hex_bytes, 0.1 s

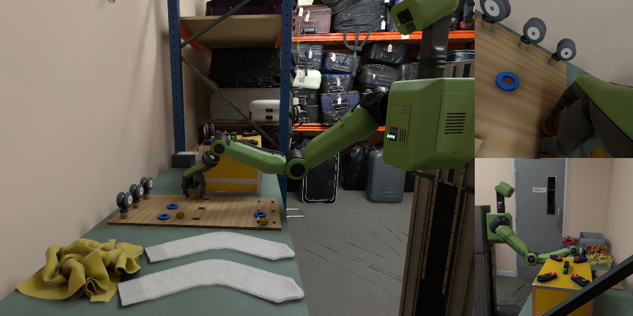R -166 364 1059, 0 100 0, -94 0 33, 25, tips 15 20 124, 16 75 125, 7 44 74, -10 40 66. Base. Camera 391, 0 20 98, 100 0 0

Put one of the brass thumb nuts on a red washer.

800800800800800800C9C7FE8438008007D9800800800800800800800800800800
